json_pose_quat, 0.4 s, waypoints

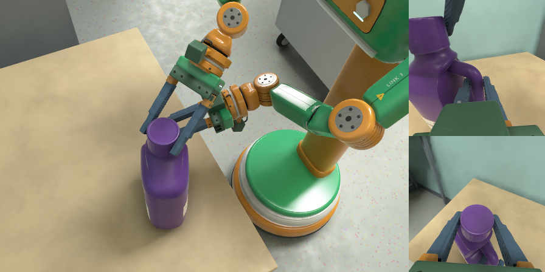R 521 48 270, 74 35 -57, 43 -90 0, 57. L 493 -16 178, 96 -13 -24, -14 -99 0, 24. Camera 639 364 834, -28 -44 -85, -89 46 6
{"right": {"position": [0.521, 0.048, 0.270], "rotation": [0.103, -0.866, -0.194, -0.450], "gripper": 0.057}, "left": {"position": [0.493, -0.016, 0.178], "rotation": [0.043, 0.786, -0.055, 0.614], "gripper": 0.024}}

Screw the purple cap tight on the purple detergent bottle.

{"right": {"position": [0.519, 0.047, 0.270], "rotation": [0.048, -0.883, -0.098, -0.456], "gripper": 0.047}, "left": {"position": [0.494, -0.016, 0.177], "rotation": [0.044, 0.788, -0.055, 0.612], "gripper": 0.000}}
